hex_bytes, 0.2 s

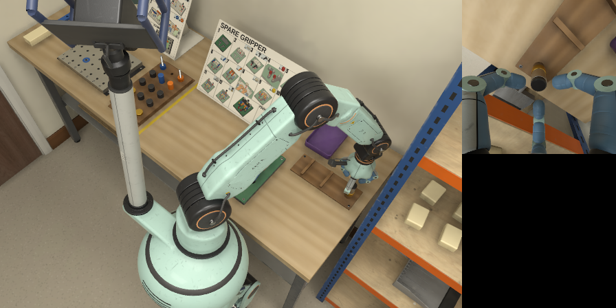R 404 1228 703, -1 100 0, 51 0 86, 40, tips 0 -28 133, 24 14 133, -24 14 132. Base. Camera 1322, 0 83 55, 100 0 0

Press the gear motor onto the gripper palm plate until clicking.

7A480083580C7FE7B7B86800800800800800800800800800800800800
